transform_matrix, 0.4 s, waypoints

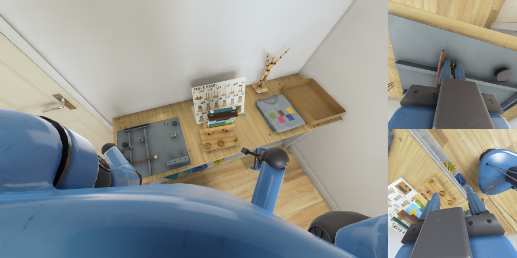R 360 -244 1030, 25 -3 -97, -97 2 -25, 66. L 265 532 769, 0 -1 -100, 84 54 0, 12. Base. Camera 94 14 1734, 47 10 -88, 21 -98 0
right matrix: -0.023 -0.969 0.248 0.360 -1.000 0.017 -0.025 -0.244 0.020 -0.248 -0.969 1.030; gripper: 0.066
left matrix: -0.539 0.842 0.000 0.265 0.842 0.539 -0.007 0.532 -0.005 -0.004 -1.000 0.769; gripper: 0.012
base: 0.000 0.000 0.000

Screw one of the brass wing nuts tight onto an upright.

right matrix: -0.023 -0.969 0.248 0.360 -1.000 0.017 -0.025 -0.244 0.020 -0.248 -0.969 1.029
left matrix: -0.539 0.842 0.016 0.293 0.842 0.539 -0.002 0.504 -0.010 0.012 -1.000 0.818; gripper: 0.000
